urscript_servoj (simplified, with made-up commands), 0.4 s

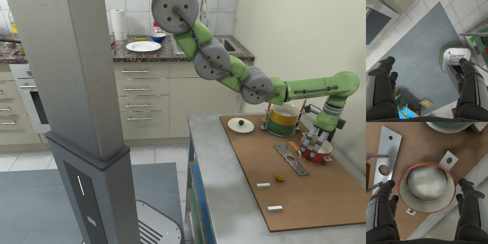R joints 51 38 10 49 140 118 105, 434 -627 57, 0 1 -100, 96 -27 -1, 126, tips 19 -74 146, 18 73 147, -18 74 147, -18 -74 146. L joints 49 -29 90 56 71 -161 112, 325 477 196, 0 0 -100, 0 -100 0, 126, tips 18 74 147, 18 -74 147, -18 -74 147, -18 74 147. Torso joints 808. Base. Camera -460 -579 629, 70 44 -56, 55 -83 3
right: servoj([0.8830, 0.6553, 0.1675, 0.8471, 2.4468, 2.0654, 1.8363])
right: rq_move(0)
right: set_thumb([0.019, -0.074, 0.146])
right: set_index([0.018, 0.073, 0.147])
right: set_middle([-0.018, 0.074, 0.147])
right: set_ring([-0.018, -0.074, 0.146])
left: servoj([0.8534, -0.5036, 1.5694, 0.9811, 1.2432, -2.8059, 1.9606])
left: rq_move(0)
left: set_thumb([0.018, 0.074, 0.147])
left: set_index([0.018, -0.074, 0.147])
left: set_middle([-0.018, -0.074, 0.147])
left: set_ring([-0.018, 0.074, 0.147])
set_torso([0.808])
set_base([0.000, 0.000, 0.0000])

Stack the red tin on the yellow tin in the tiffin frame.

right: servoj([0.8825, 0.6665, 0.1291, 0.8282, 2.4878, 1.9889, 1.8781])
right: set_ring([-0.018, -0.073, 0.147])
set_base([0.000, 0.000, 0.0002])
